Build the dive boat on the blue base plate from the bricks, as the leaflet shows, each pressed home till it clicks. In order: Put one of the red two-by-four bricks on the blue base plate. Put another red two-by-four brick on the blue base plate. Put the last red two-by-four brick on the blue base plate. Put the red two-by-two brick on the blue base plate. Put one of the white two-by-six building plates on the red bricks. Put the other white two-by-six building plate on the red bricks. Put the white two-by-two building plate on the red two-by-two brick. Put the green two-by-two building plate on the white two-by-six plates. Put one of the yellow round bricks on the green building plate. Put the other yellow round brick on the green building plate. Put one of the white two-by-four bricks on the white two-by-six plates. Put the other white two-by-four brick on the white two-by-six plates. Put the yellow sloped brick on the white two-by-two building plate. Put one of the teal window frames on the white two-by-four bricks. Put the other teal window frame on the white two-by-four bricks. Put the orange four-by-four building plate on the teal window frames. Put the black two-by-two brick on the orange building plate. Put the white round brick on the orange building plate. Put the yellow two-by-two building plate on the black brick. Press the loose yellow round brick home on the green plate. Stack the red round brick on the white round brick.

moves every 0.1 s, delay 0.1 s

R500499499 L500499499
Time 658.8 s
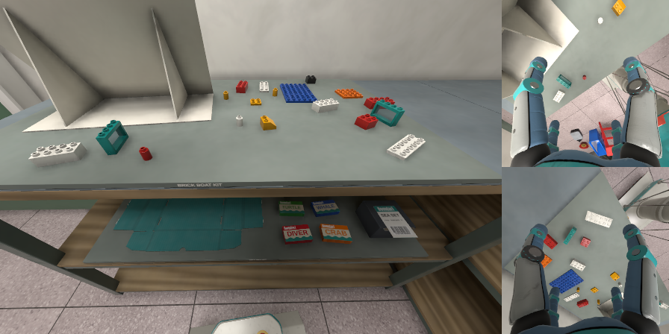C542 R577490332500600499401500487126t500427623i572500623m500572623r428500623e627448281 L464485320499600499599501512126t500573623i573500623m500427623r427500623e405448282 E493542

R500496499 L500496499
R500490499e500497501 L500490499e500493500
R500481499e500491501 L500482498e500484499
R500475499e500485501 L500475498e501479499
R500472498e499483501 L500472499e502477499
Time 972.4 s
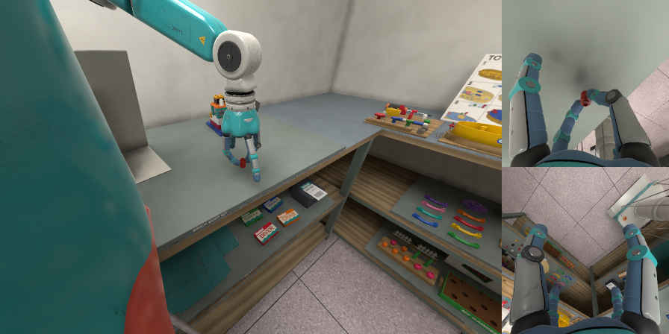C535 R631493216499600499438500578126t500427623i572500623m500572623r428500623e613462148 L495555334500600500591500542011t500512623i579500620m500487623r421500620e432469351 E552534

B514497494
hold
hold
hold
hold
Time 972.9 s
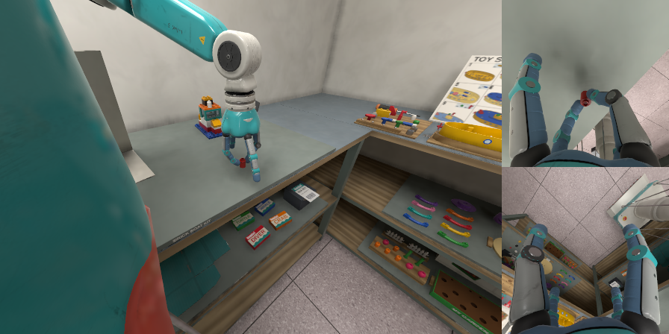C534 R631493215499600500438500579126t500427623i572500623m500572623r428500623e614462149 L495555335500600500591500542011t500512623i579500620m500487623r421500620e433469352 E552534

hold
hold
hold
hold
L500493500 B500500500
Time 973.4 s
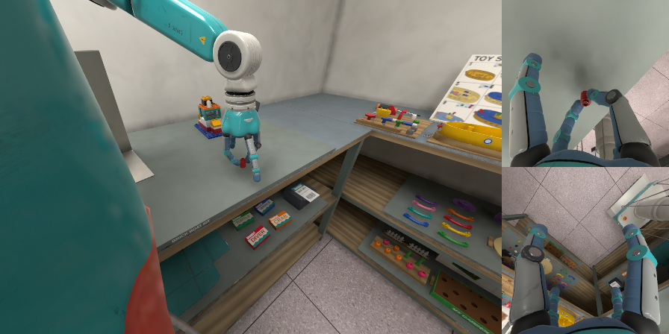C534 R631493216499600500438500578126t500427623i572500623m500572623r428500623e614462148 L495555335500600500591500542011t500512623i579500620m500487623r421500620e432469352 E552534

L499485500
L498473502500499500500
L497464506500498500500
L494460511500498500500
L492461515500498500500
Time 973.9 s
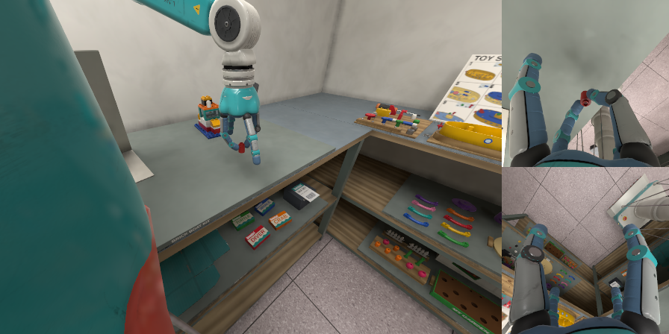C534 R631493216499600500438500578126t500427623i572500623m500572623r428500623e614462148 L495543337500600500590500543011t500512623i579500620m500487623r421500620e429463350 E552534

L489464522500498500500
L486468528500498500500
L484474532500498500500
L482480536500497500500
L480486541500497500500
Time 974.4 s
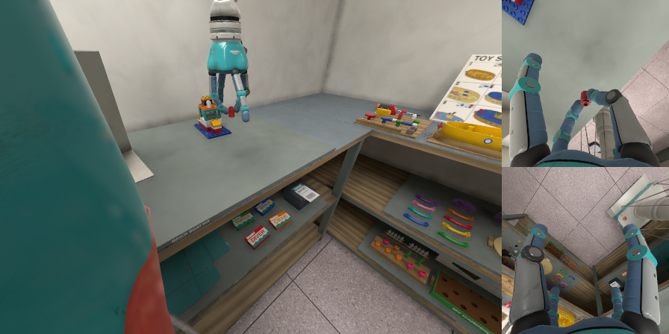C534 R631493216499600500438500578126t500427623i572500623m500572623r428500623e614462148 L487526353500600500588500547011t500512623i579500620m500487623r421500620e418452344 E552534

L478490545500497500500
L476494550500497500500
L474497553500497501500
L473499554500497501500
L474499554500497500500
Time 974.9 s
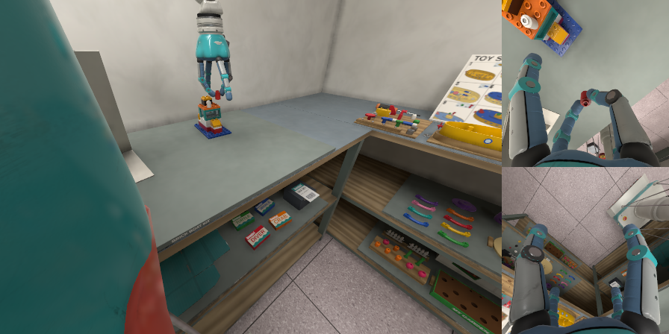C534 R631493216499600500438500578126t500427623i572500623m500572623r428500623e614462148 L475523380500600499585501552011t500512623i579500620m500487623r421500620e415452343 E552534

L474498553501497500500
L475499550501497500500e513506508
L480501540
L486503529501499500500
L492507515
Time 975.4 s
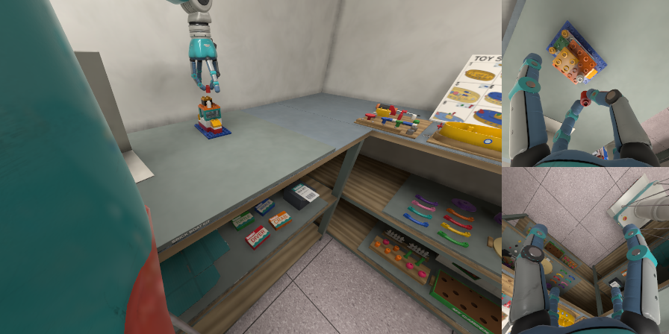C534 R631493216499600500438500578126t500427623i572500623m500572623r428500623e614462148 L464525403500600499583500556011t500512623i579500620m500487623r421500620e421456346 E552534

L497509506
L499506501
hold
L499499499
hold
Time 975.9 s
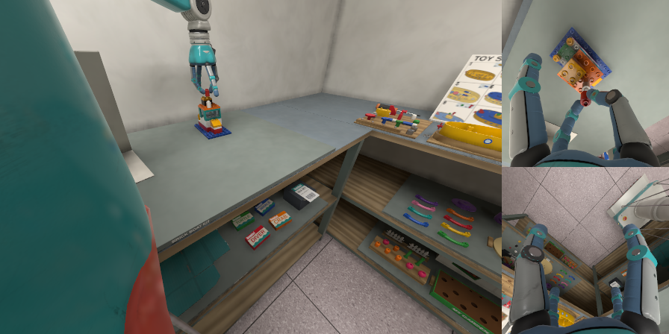C534 R631493216499600500438500578126t500427623i572500623m500572623r428500623e614462148 L463528405500600500583500556011t500512623i579500620m500487623r421500620e422458347 E552534

hold
hold
L500498499
hold
hold
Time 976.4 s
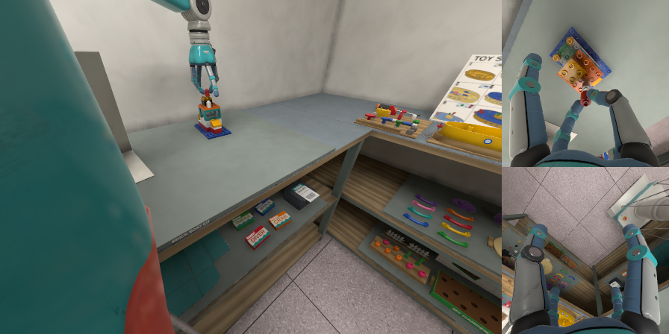C534 R631493216499600500438500578126t500427623i572500623m500572623r428500623e614462148 L463528405500600500583500556011t500512623i579500620m500487623r421500620e422458347 E552534

hold
L500501500499500499500
L500504500499500498500
L500506499t500493496m500509496
L500506499500500499500
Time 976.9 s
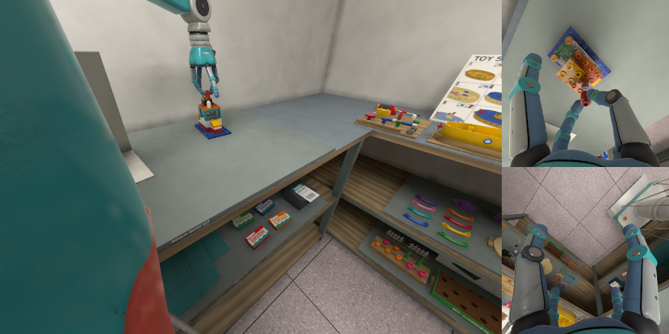C534 R631493216499600500438500578126t500427623i572500623m500572623r428500623e614462148 L463529405502600499583499556011t500512623i579500620m500487623r421500620e422458347 E552534

hold
hold
hold
L499500499500500502500
L499502499500500505500
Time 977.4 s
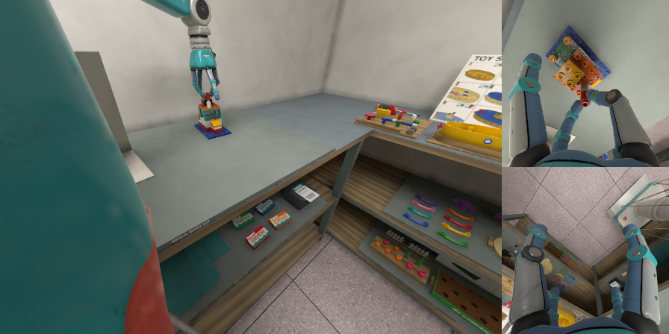C534 R631493216499600500438500578126t500427623i572500623m500572623r428500623e614462148 L463531405501600499583500556011t500511623i579500620m500487624r421500620e422459347 E552534

L500502499
L500501499
L499501499
hold
L499501500
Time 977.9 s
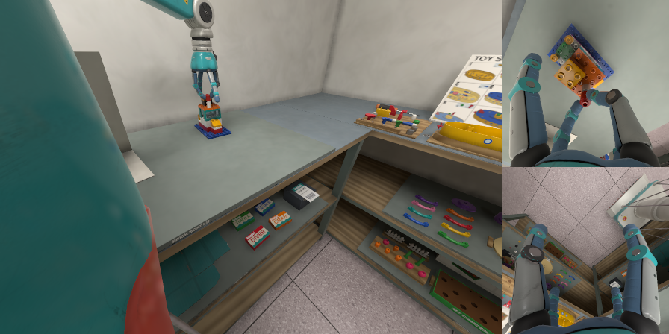C534 R631493216499600500438500578126t500427623i572500623m500572623r428500623e614462148 L463532405498600499583502556011t500511623i579500620m500487624r421500620e423459348 E552534

hold
hold
L499502499t500493497m500512494
L500504500t500489495m500517491r501500500
L500505500t500489494i498500501m500518490r502500501
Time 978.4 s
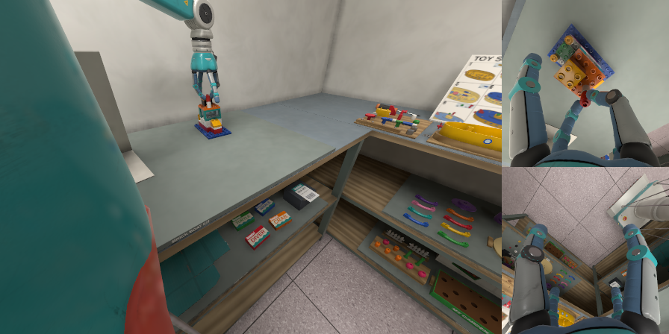C534 R631493216499600500438500578126t500427623i572500623m500572623r428500623e614462148 L463533405498600499583502556010t500511623i579500620m500487623r421500620e424460348 E552534

L499506500r503500501
Li497500501
hold
hold
L499500500
L499497500t500492496m500513494
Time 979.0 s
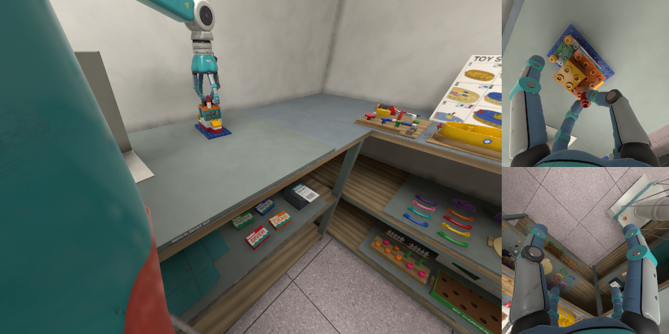C534 R631493216499600500438500578126t500427623i572500623m500572623r428500623e614462149 L463533405498600499583502556010t500511622i576500621m500487623r424500621e424460349 E552534

L499497500t500497499m500505498
Lt500501500m500499500
Lt500502500m500498500
Lt500503499m500497499
Lt500503499m500497499
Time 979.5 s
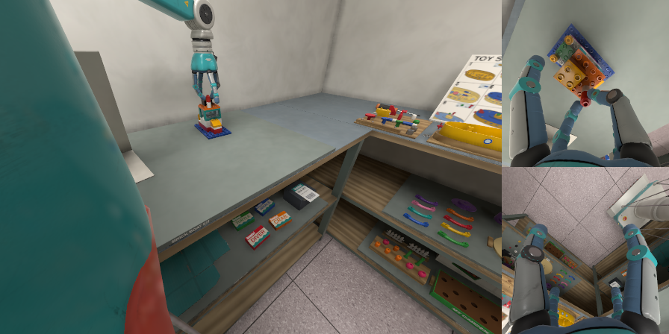C534 R631493216499600500438500578126t500427623i572500623m500572623r428500623e614462148 L463533405498600499583503556015t500513623i576500621m500485623r424500621e424460348 E552534

Lt500503500i502500499r499500499
Lt500503500i511500494r490500495
L500498499i514500492r488500493
L500493499t500502500r485500491
L500486499t500505501i511500493m500495501r488500492
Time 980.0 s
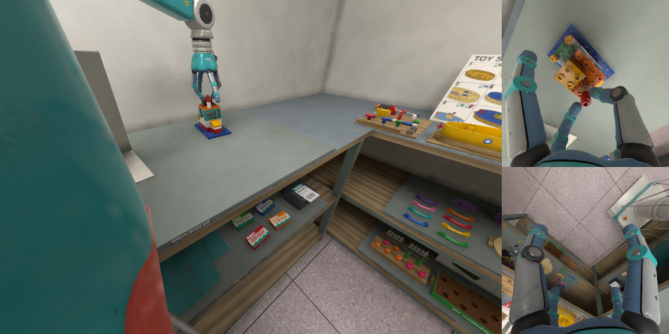C534 R631493216499600500438500578126t500427623i572500623m500572623r428500623e614462148 L463532405498600499583503556021t500517622i586500616m500483623r415500617e423460348 E552534

L502476496t500513501i508500494m500487501r491500494
L507468490t500518500i506500495m500481500
L516464479r498500498
L524465470i502500498
L526469468t500503500i502500498m500496500r498500498
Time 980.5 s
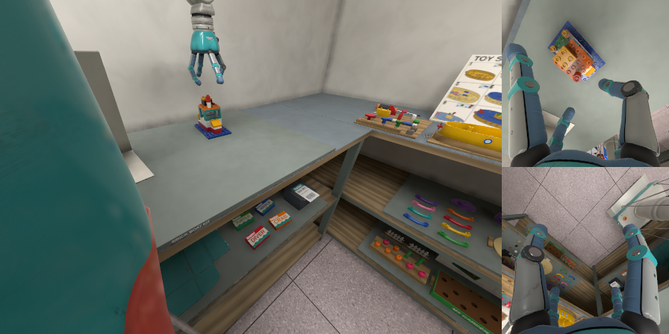C534 R631493216499600500438500578126t500427623i572500623m500572623r428500623e614462148 L468518399498600499583502556056t500535623i593500612m500466623r405500610e421455346 E552534

L522474471i502500498
L515482479
L509488488i504500496
L504494494
hold
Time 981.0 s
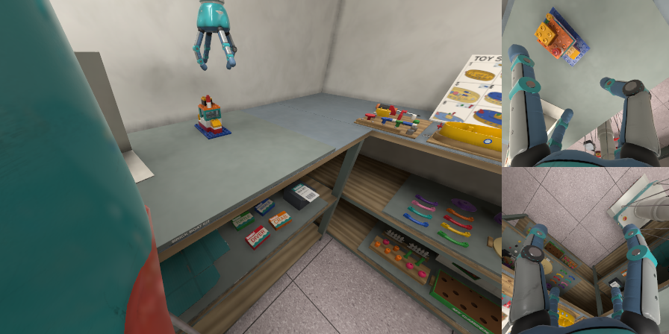C534 R631493216499600500438500578126t500427623i572500623m500572623r428500623e614462148 L477508387497600500583502556060t500537623i592500612m500463623r406500610e420451345 E552534

hold
L499499500
hold
hold
hold
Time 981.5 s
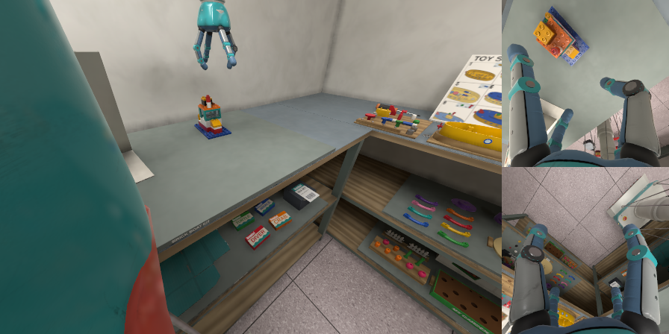C534 R631493216499600500438500578126t500427623i572500623m500572623r428500623e614462148 L477508387497600499583503556060t500537623i592500612m500463623r406500610e420451345 E552534

hold
hold
hold
hold
hold
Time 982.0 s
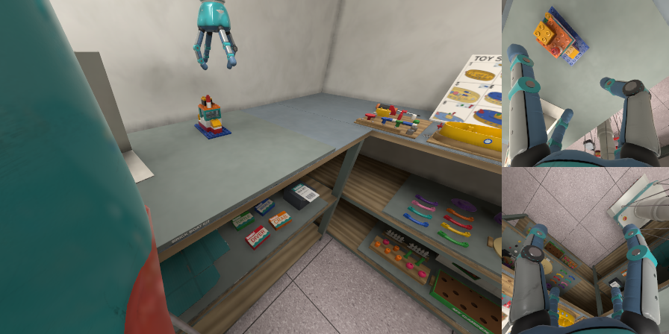C534 R631493216499600500438500578126t500427623i572500623m500572623r428500623e614462148 L477508387497600499583503556060t500537623i592500612m500463623r406500610e420451345 E552534

hold
hold
hold
hold
hold
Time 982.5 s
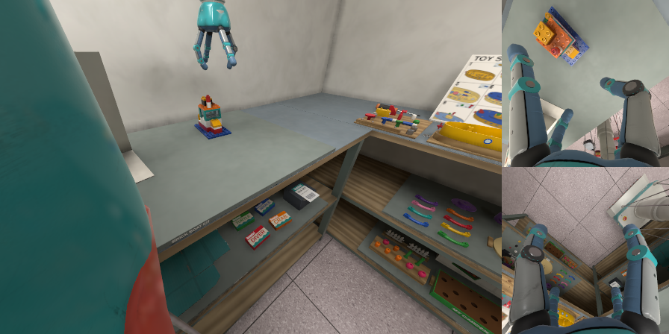C534 R631493216499600500438500578126t500427623i572500623m500572623r428500623e614462148 L477508387497600499583503556060t500537623i592500612m500463623r406500610e420451345 E552534

done
